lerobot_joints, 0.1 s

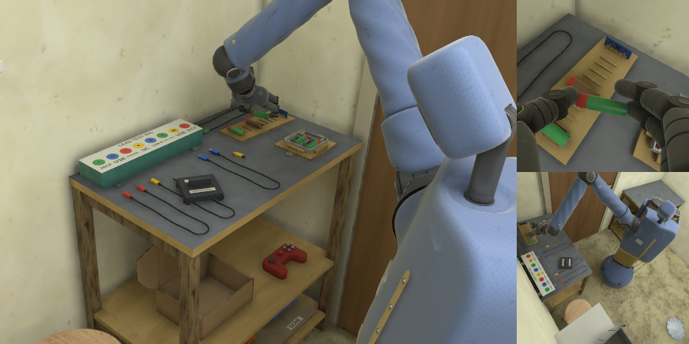R joints -27 139 -19 103 -60 -7 -63, 542 -939 92, -11 -74 -66, -99 3 14, 50, tips 0 -41 176, 15 23 175, -15 40 179. Torso joints 531. Base. Camera 258 765 858, 14 -86 -50, -98 -19 6
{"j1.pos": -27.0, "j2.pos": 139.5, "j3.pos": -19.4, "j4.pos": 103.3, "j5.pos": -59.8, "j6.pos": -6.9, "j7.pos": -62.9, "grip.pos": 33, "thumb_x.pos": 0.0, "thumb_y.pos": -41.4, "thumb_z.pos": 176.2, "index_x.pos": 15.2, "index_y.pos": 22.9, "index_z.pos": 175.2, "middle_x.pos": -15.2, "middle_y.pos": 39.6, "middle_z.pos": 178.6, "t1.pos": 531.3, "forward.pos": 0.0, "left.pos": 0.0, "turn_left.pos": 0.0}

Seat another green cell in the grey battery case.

{"j1.pos": -18.1, "j2.pos": 138.3, "j3.pos": -25.7, "j4.pos": 110.6, "j5.pos": -53.6, "j6.pos": -14.5, "j7.pos": -71.4, "grip.pos": 23, "thumb_x.pos": 0.0, "thumb_y.pos": -28.2, "thumb_z.pos": 173.6, "index_x.pos": 15.2, "index_y.pos": 22.6, "index_z.pos": 175.1, "middle_x.pos": -15.2, "middle_y.pos": 19.9, "middle_z.pos": 174.2, "t1.pos": 531.3, "forward.pos": 0.0, "left.pos": -0.1, "turn_left.pos": 0.0}
